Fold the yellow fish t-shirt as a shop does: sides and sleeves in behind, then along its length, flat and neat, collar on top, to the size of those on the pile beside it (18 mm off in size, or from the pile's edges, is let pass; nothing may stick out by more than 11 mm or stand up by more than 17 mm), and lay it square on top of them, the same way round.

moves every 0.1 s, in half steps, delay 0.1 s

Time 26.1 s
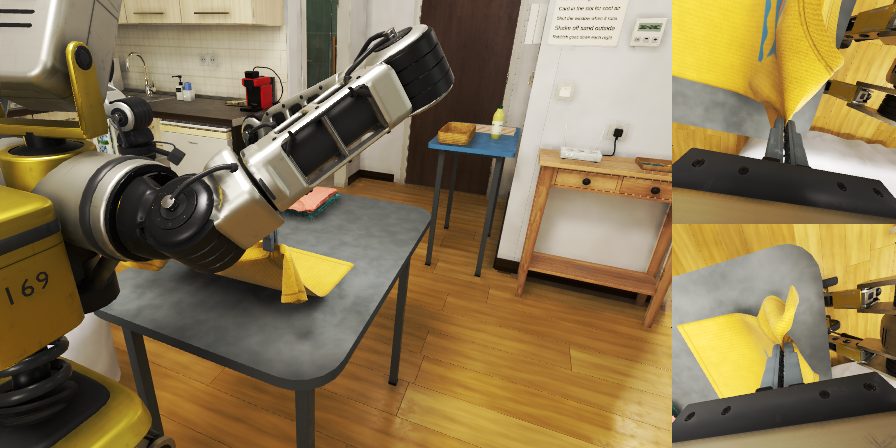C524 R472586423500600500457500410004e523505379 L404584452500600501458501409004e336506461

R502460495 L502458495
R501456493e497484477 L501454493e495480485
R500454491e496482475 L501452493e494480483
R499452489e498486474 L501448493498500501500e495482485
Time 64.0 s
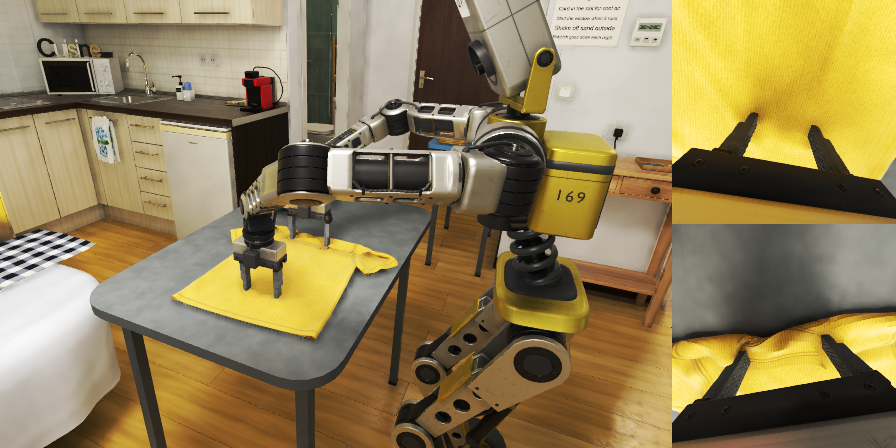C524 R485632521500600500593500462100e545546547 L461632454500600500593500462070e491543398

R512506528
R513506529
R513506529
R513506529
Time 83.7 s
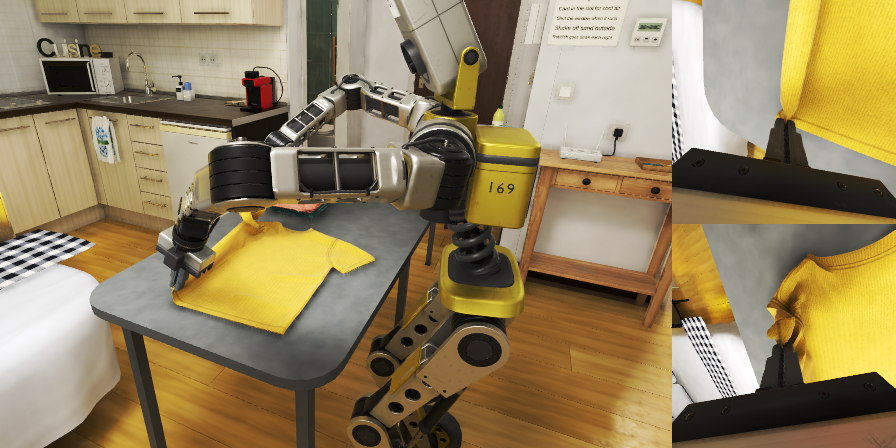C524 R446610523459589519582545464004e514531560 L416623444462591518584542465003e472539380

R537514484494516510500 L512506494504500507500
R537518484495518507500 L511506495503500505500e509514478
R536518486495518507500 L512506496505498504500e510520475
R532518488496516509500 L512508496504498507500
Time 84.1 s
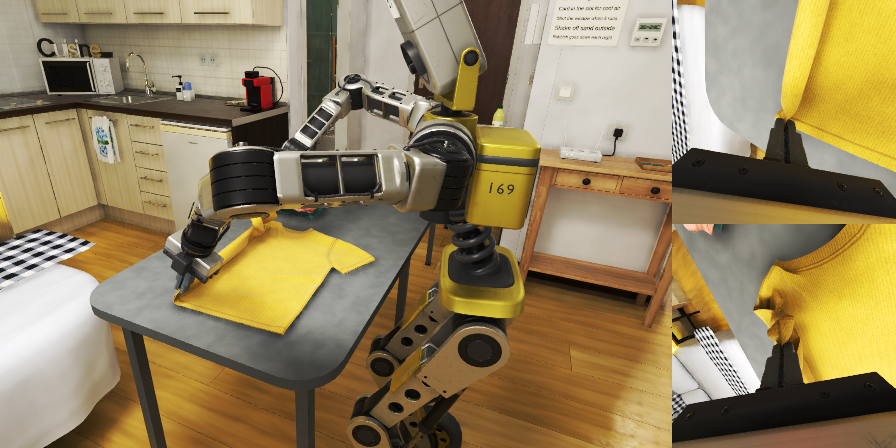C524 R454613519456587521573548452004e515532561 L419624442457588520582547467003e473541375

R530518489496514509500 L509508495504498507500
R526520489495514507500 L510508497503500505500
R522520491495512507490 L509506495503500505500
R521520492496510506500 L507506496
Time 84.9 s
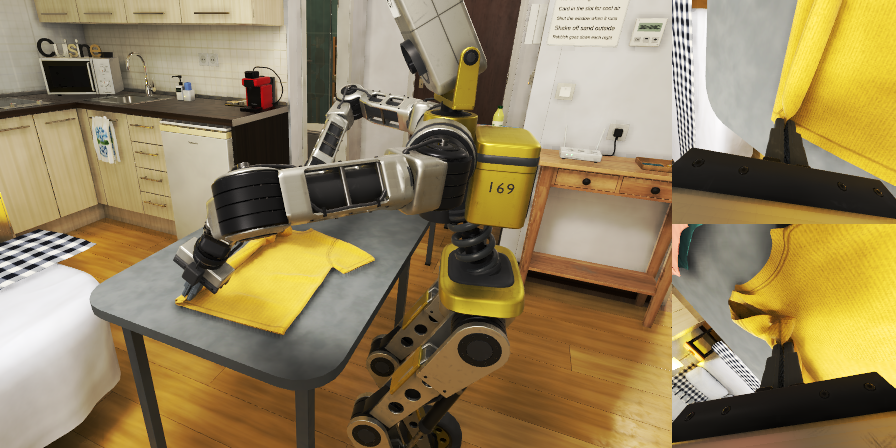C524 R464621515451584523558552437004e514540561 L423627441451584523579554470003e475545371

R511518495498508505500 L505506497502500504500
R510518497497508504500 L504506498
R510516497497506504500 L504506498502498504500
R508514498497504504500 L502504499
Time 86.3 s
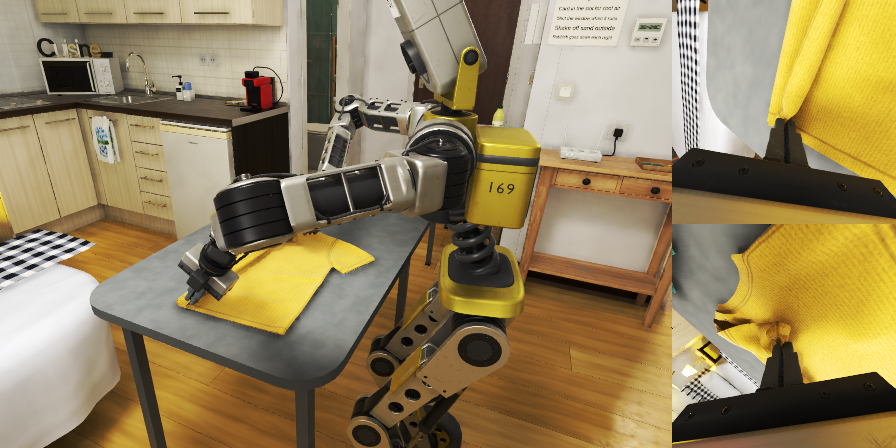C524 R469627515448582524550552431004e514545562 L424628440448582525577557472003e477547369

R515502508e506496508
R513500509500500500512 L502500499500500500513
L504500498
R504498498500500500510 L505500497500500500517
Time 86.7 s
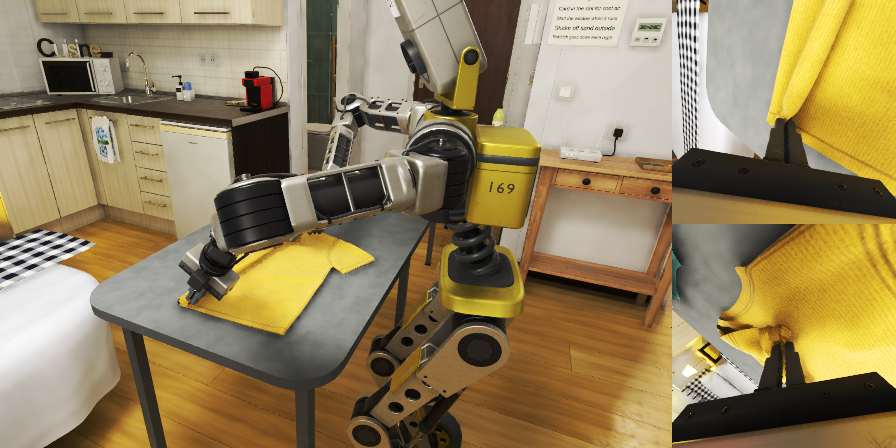C524 R472628516448582524550552431016e516545563 L425628440448582525577557472016e477547369

R505498493 L507498496
R509498491 L509498495
R513498486 L514498493
R518500482 L522498491
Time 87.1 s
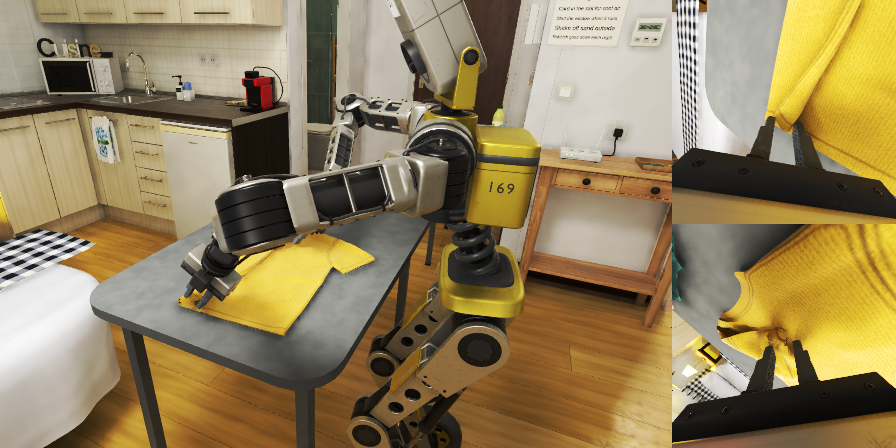C524 R473627515448582524550552431026e515545562 L426628439448582525577557472026e478547367

R522500477 L528500488
R526500476 L531500486
R529498474 L535498485
R531496473500500500503 L535494485500498500503e514492479
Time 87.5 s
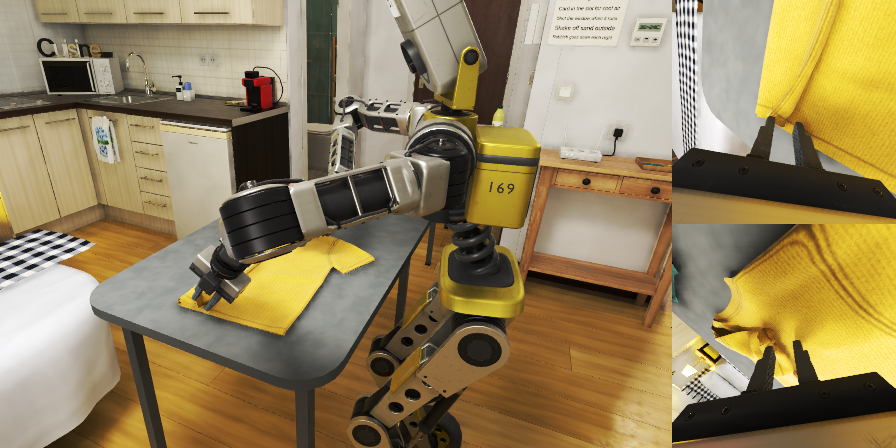C524 R478627510448582524550552431026e513547560 L433628436448582525577557472026e481548362

R527492477500498496500 L528490488498500496503e508486489
R520488486500496491500 L517488494496500493500e504486494
R515482490499494489500 L515486495495500489500
R517480489497494486504 L520482494494500488504
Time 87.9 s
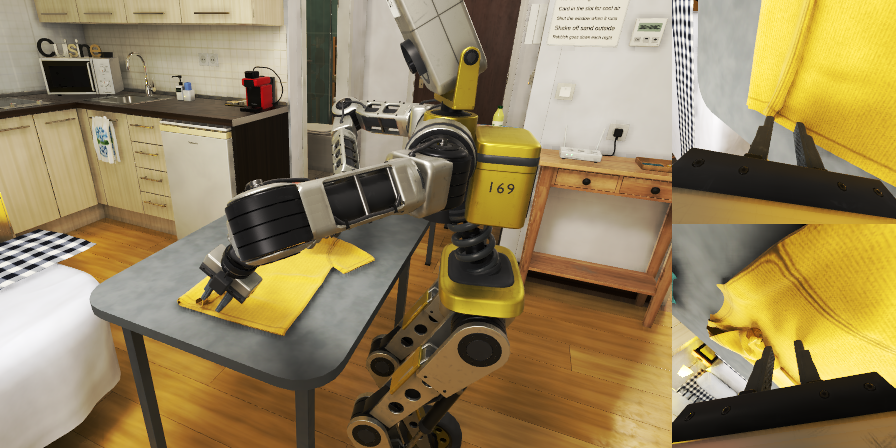C524 R484625506451584523554550432029e511546558 L438626434451584523579554471029e482545360

R514476493496492484500 L526478494493500486500
R508474498497488481500 L531476495493500486500
R505472504497486481500e518460518 L537474497492500484500
R503470510497484481503 L540472500493500481503
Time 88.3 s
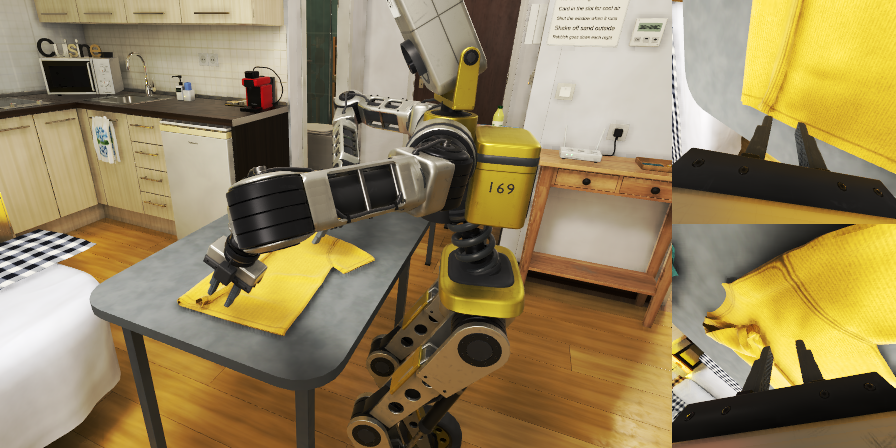C524 R486620505460590517565541436033e514539561 L444621433460590519584544468033e483540359

R503470519497484481500 L546472501493500481500
R502468526496484479500 L549472504491500482500
R499468534496484479500 L551472508491500482500e493472513
R496470540495484482503 L550472510491500482503
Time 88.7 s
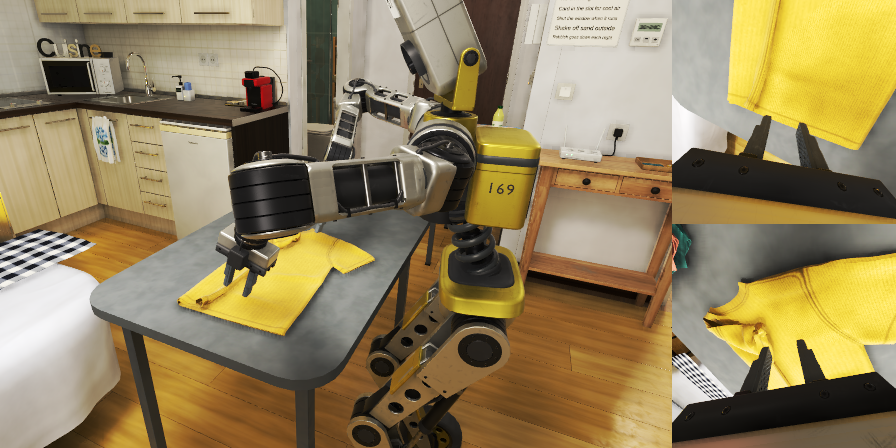C524 R487613509473596511577529443036e522532568 L454615433473595513589530466036e483536360

R493472544495484482500 L552472514491500482500
R491474547496486484500 L552474514494500483500
R487474549497488486500 L549478513495500485500
R488478547498488487500 L544480511494500488500
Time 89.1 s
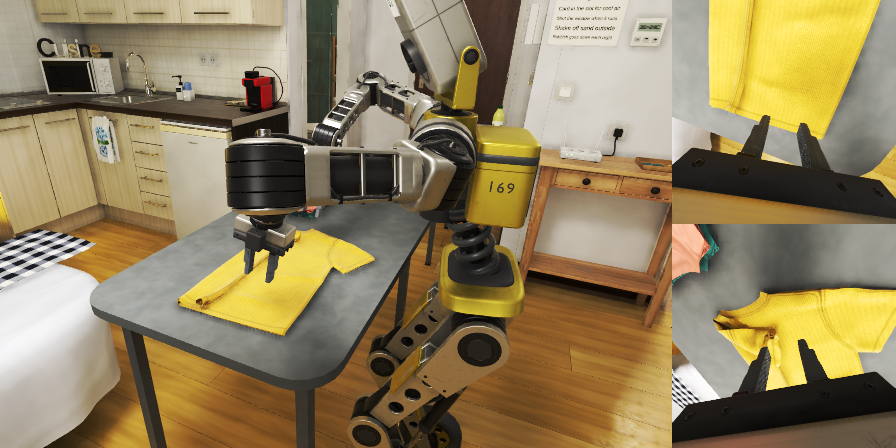C524 R485607519484599505586516451039e532530575 L466609436485599507592517465039e481532364

R488482542499490489500 L538484512495500489500
R489488535500492491500 L530488510495500491500
R492494520 L516494505
R496498506
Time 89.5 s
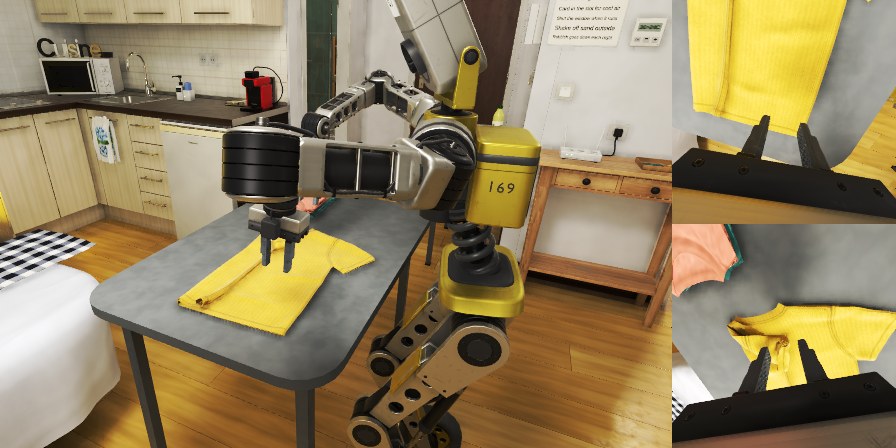C524 R483603527491600503590509457039e535529577 L473605438492600503593509464039e479530367

R498500501500500500500 L500500500
R500500500 L500500500
R500500500 L502500504
R493500504499500498500 L508500521502502499500
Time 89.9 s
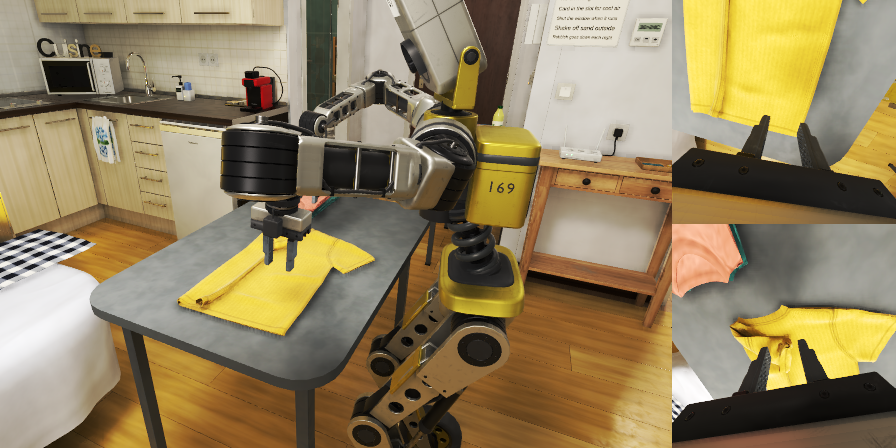C524 R483603528491600503590509458039e535529577 L473605438492600503593509464039e479530367

R484500508501498497496 L516500541499504498500
R480502513 L521500554499506498500e472488564
R478504514499498498497 L523502562499506498500e472484568
R475504513498498496500e490498494 L526502570499506498500
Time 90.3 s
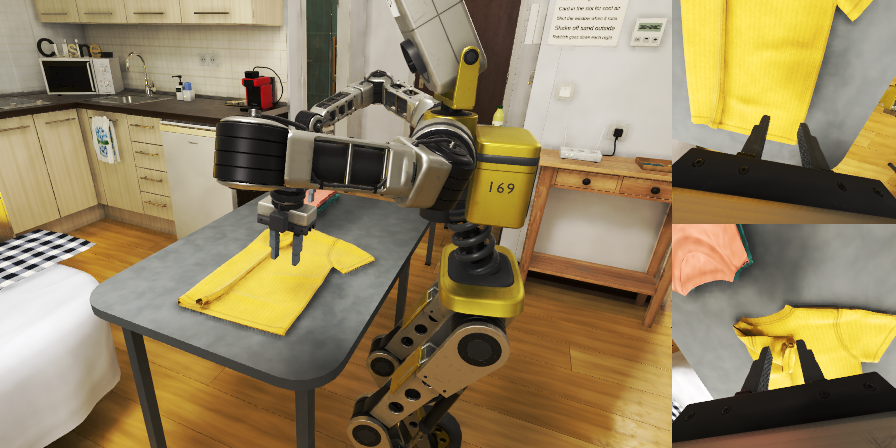C524 R479603530493600503591508458032e534530576 L477605447493600503592508461039e474527379

R473504514499498498495 L529502575499508498497
R472506516499496498500 L529502579499508498500
R471510517498496496496 L531504583498508496496
R468510516498496496500 L533504586500510496500
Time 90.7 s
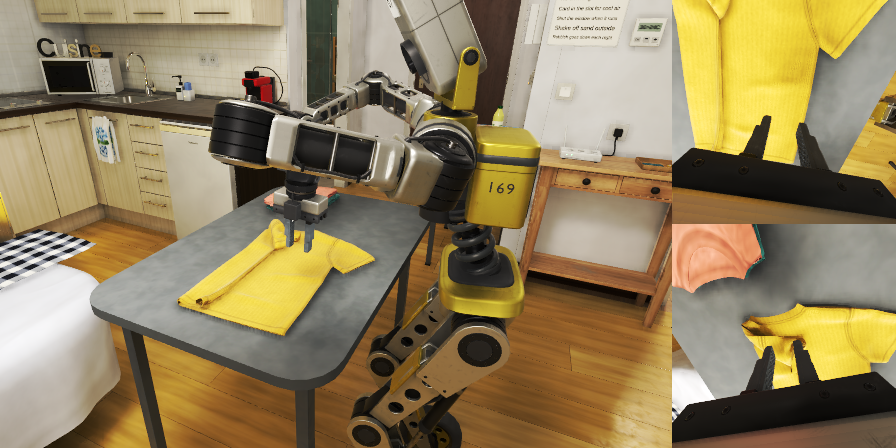C524 R473604533495600502592505461023e531531574 L484606464495600502590506456034e469528400

R468512516500496496494 L533504586501510497500
R471514517 L532506585499512498500
R472514516499496498495 L530508586498512496497
R472516516498496496500 L527510583500512496500
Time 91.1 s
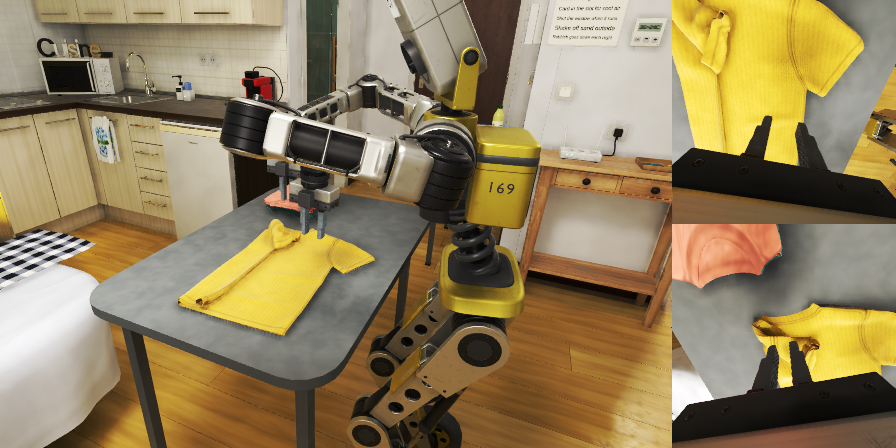C524 R467607537498600501593502463012e527533572 L491607483498600501586503449031e469531420

R472518516498496496497 L524510578500512496500
R474522515 L522512574499508498500e522512574
R474524515500498500500 L519514573500504500495
R477530516 L518520571
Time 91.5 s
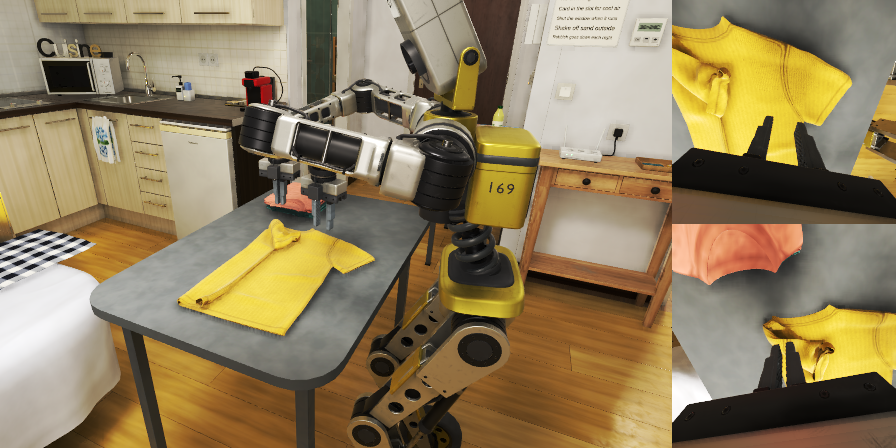C524 R461612540500600500594500465007e523537570 L496610500500600500582500443026e474534436

R478534514500500500493 L515526569
R483536511 L512530563
R488532508 L510532555502500499495
R495528503 L508530543
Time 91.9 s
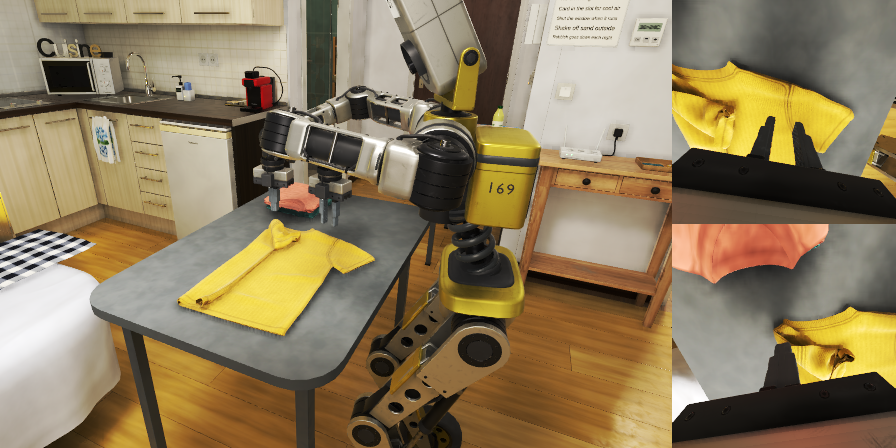C524 R457619543501600500594499465000e520541567 L500615514500600500582500442021e481541449

R498526501 L507530532501500502500
R500524500 L506528520
R500522500 L503526510
R500520500 L499526503
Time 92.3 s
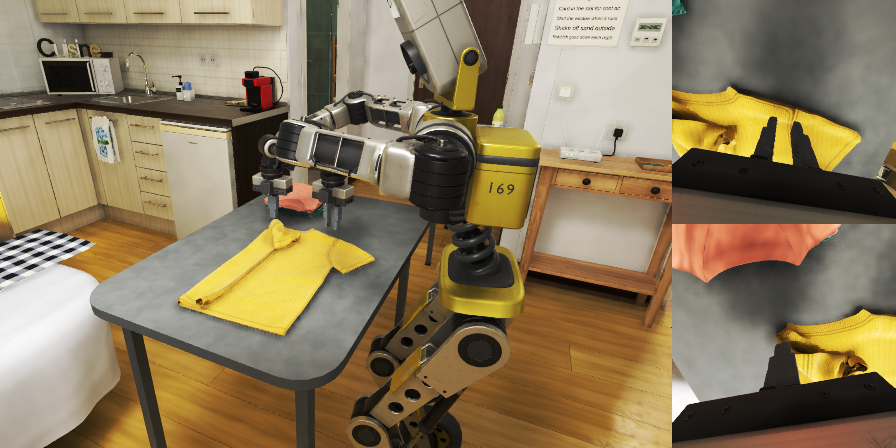C524 R456625543500600500594499465000e519544567 L501622520500600500582500442021e484545454

R500518500 L499524503
R502516499 L501522502
R502514499 L501520502
R499512498 L501518502
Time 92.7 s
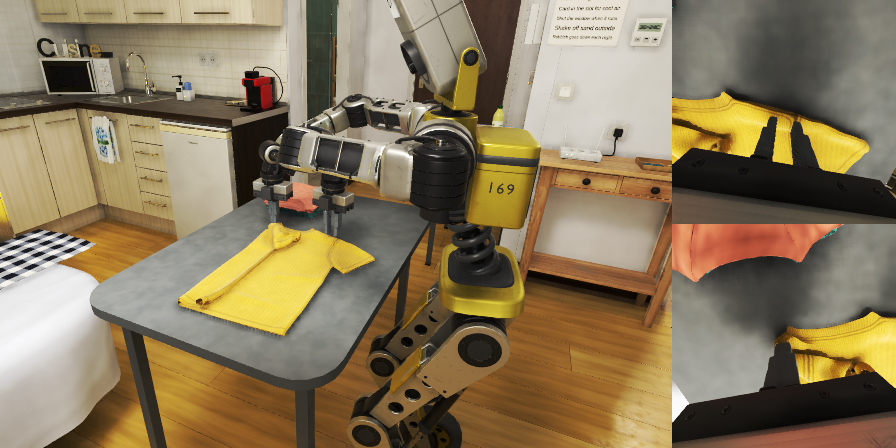C524 R456628543500600500594500465000e519546566 L501627521500600500582500442021e485548455

R499510498 L500516500
R500508500 L500514500
R501506502 L500512500
Re497494495 L500508500500500500497e499516498
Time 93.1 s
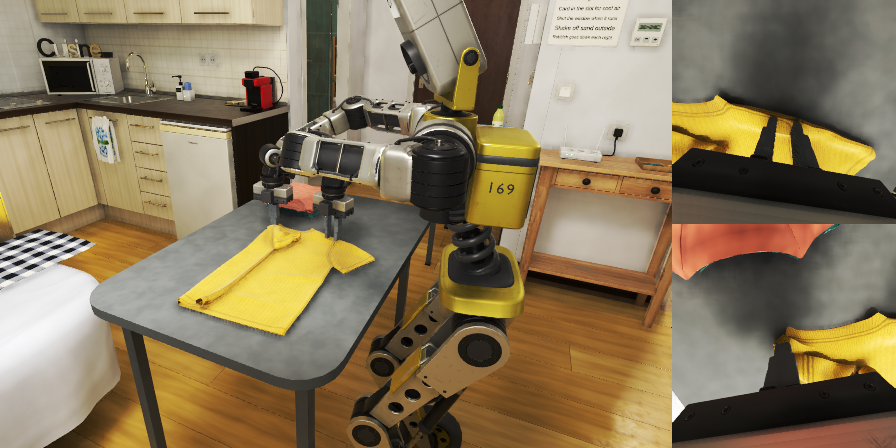C524 R456630543500600500594500465000e518547566 L501630521500600500582500442021e486550455

R500502500 Le499512498
hold
hold
hold
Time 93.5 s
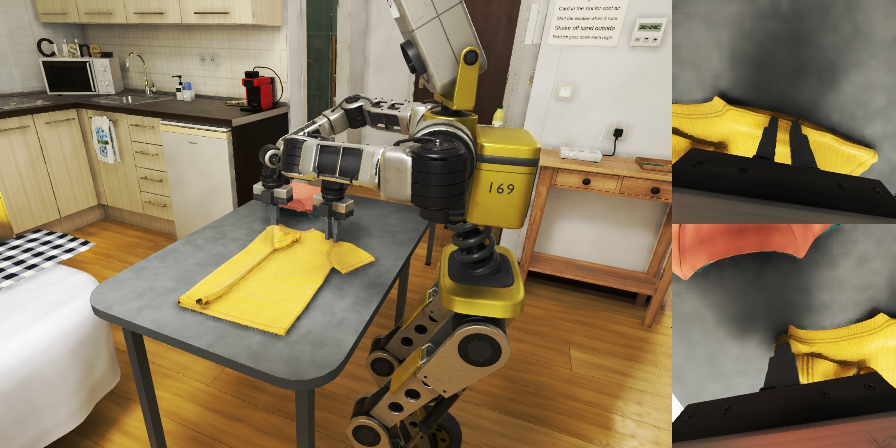C524 R456631543500600500594500465000e518546566 L501631521500600500582500443018e485552455

hold
R500502500 L500500500500500500503
R500504500 L500502500
R500506500 L500506500
R500506500 L500506500500500500497
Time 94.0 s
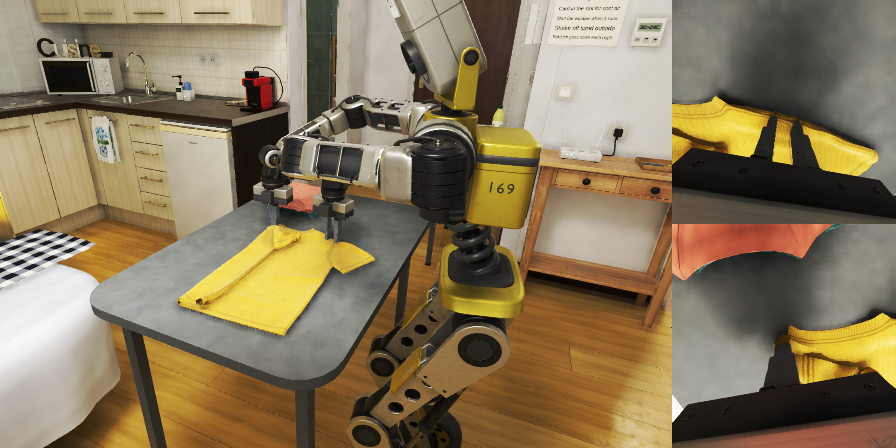C524 R456631543500600500594500465000e518546566 L501631521500600500582500443021e486552455

R502506499 L500506500
R502508499 L500506500
R501510502 L500506500
L500506500
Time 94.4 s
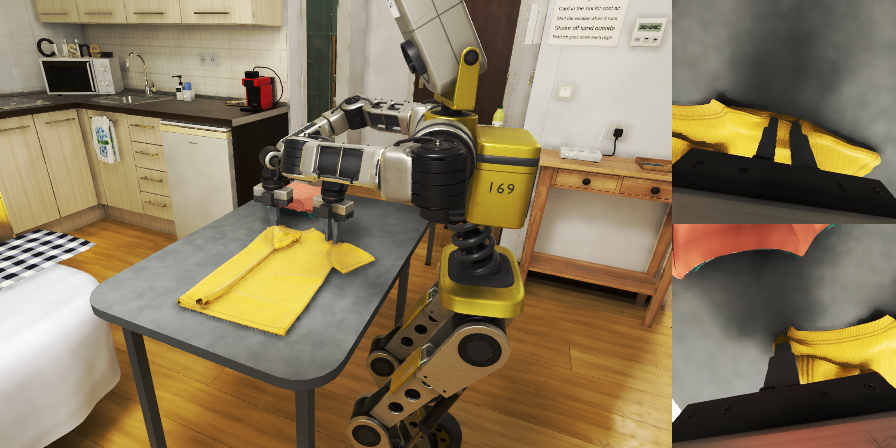C524 R456632543500600500594500465000e518546565 L501632521500600500582500443018e486553455

hold
L500506500500500500503
hold
hold
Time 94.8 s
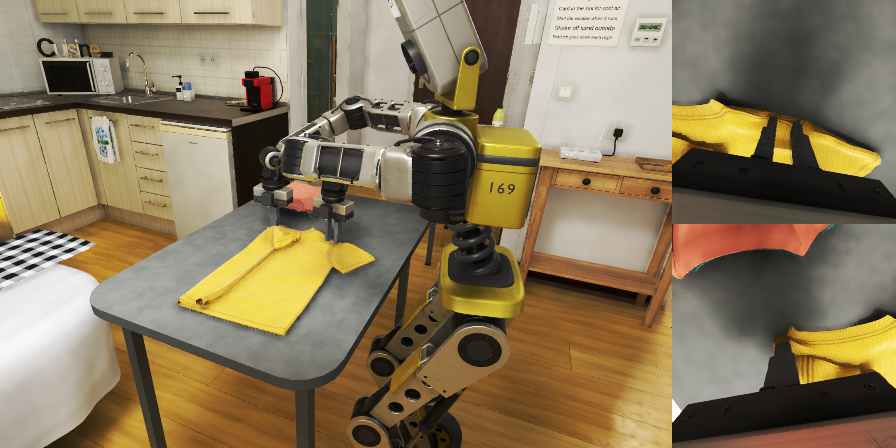C524 R456632543500600500594500465000e518547565 L501632521500600501582501443020e486553455

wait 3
R502508504 L503506501501500497500
R503508505 L505504502
R502508508 L506504504502500499500
R503508510 L509504504502500499497
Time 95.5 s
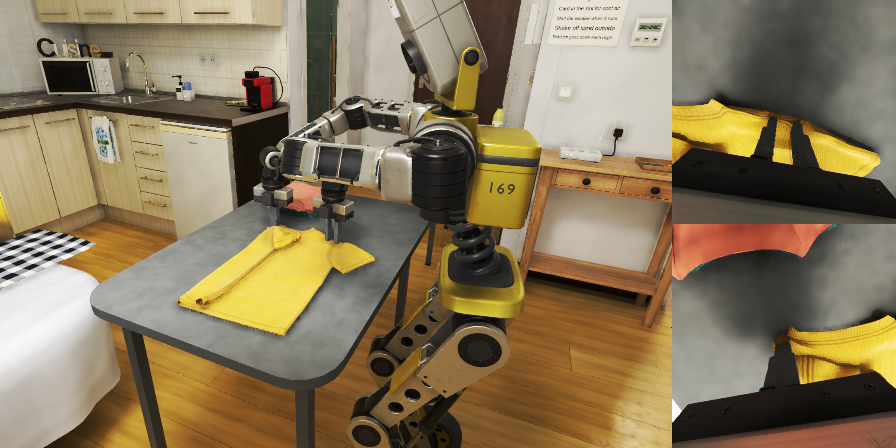C524 R456632543500600500594500466000e518547566 L502632521500600501582501443021e486553455

R504508512 L509504504504500498500
R503508514 L512504505
R503508514 L512504505503500496500
R505508513 L512506505503500496500
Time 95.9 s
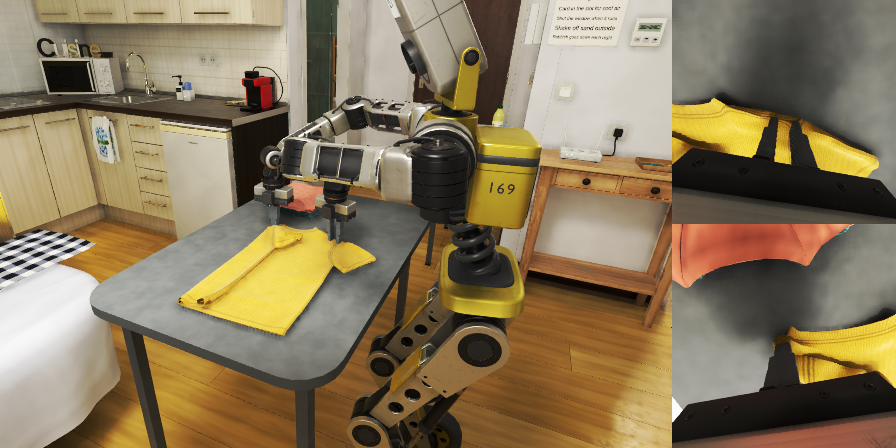C524 R456632546500600500594500466000e519547566 L504632522501600503582501442018e486553455

R505508513 L510506506505500497500
R503508514 L512504505
R503508514 L512506505503500496503
R503508514 L513506507503500496500
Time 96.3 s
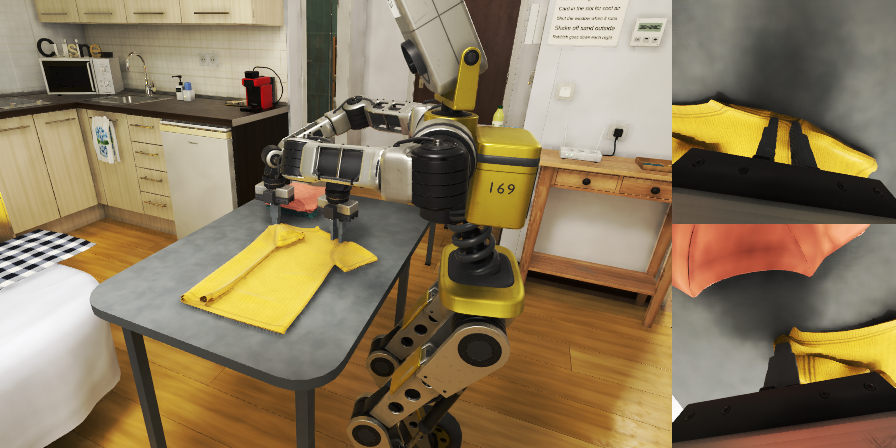C524 R457632548500600499594500466000e520547567 L506632523503600506582501443020e486553455

R503508514 L512504505504500498500
R503508514 L512504505504500498500
R504510512 L509506504503500496500
R503508510 L509504504503500496500
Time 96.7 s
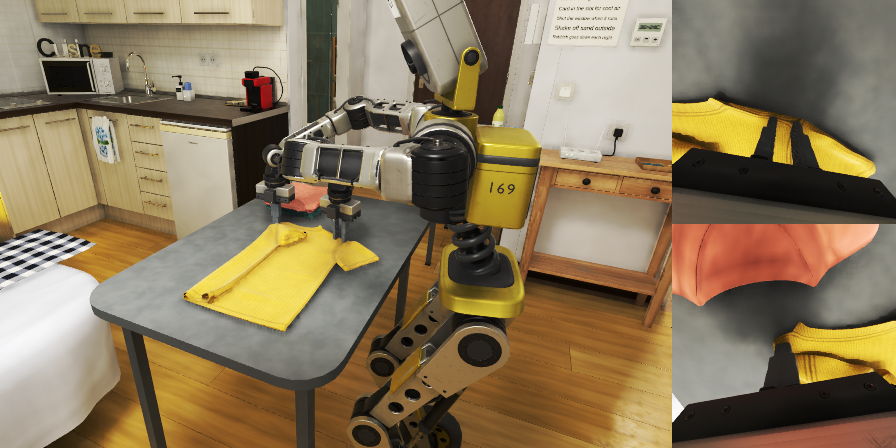C524 R457632550500600499594500465000e520547568 L507632524504600508582501442020e486554455

R503508510
L505504502502500499500
hold
L503504501
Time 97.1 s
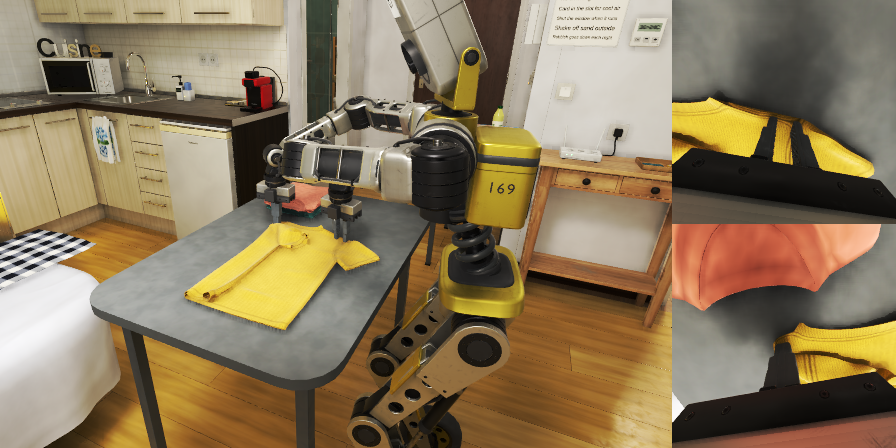C524 R457632550500600499594500465000e520547568 L508632525504599509582502443020e485554454

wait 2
R500506504 L503500501
R500502504502500499500 L503498501
R502498504 L501494502502500499497
R501492502 L500488500
R500486500 L497484499500500500500
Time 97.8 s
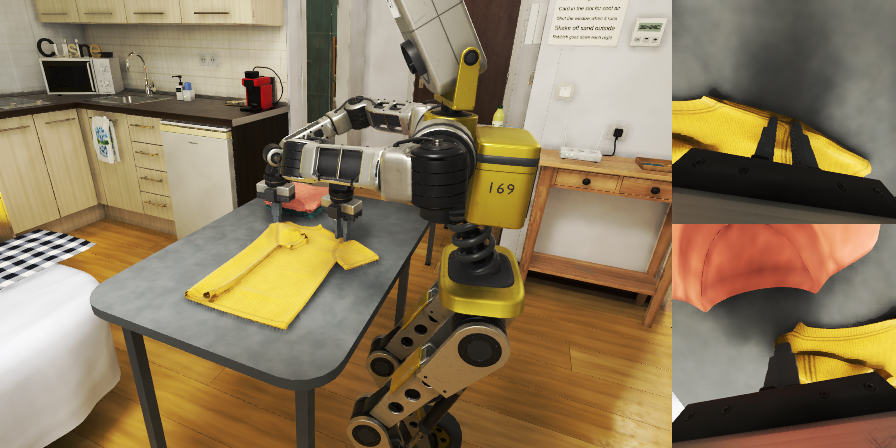C524 R457631551500600500594500465000e521546568 L508630525505599510582502442018e485553454

R499480498 L499482498
R500470496 L500474496
R500462491500502500500 L498466492498498501500
R502458486 L495464487498498501503
